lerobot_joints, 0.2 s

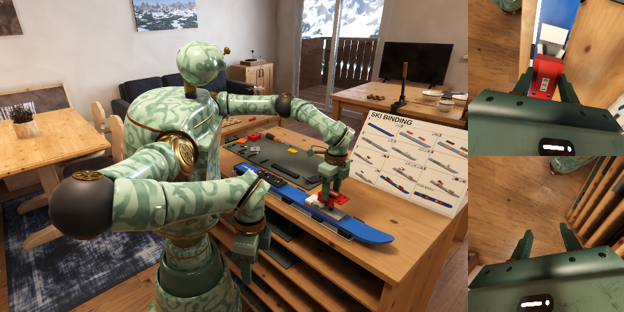R joints 32 108 -32 143 119 -86 79, 282 -372 129, 0 0 -100, 17 98 0, 54. L joints 100 4 -96 70 125 -103 52, 530 -19 107, -1 0 -100, 72 70 -1, 49. Torso joints 298. Base. Camera 321 -848 653, -12 89 -44, 99 11 -4
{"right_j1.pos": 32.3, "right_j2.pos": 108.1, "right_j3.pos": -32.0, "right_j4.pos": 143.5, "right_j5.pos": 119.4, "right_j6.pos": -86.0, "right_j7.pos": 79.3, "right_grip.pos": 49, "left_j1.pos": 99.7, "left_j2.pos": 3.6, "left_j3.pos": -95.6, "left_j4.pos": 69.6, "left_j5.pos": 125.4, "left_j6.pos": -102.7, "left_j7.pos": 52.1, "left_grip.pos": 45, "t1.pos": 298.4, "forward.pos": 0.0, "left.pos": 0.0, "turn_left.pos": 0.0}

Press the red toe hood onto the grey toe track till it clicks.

{"right_j1.pos": 32.3, "right_j2.pos": 108.1, "right_j3.pos": -32.0, "right_j4.pos": 143.4, "right_j5.pos": 119.4, "right_j6.pos": -86.0, "right_j7.pos": 79.3, "right_grip.pos": 49, "left_j1.pos": 99.7, "left_j2.pos": 3.5, "left_j3.pos": -95.5, "left_j4.pos": 69.4, "left_j5.pos": 125.4, "left_j6.pos": -102.8, "left_j7.pos": 51.9, "left_grip.pos": 36, "t1.pos": 298.4, "forward.pos": -0.1, "left.pos": 0.0, "turn_left.pos": 0.0}
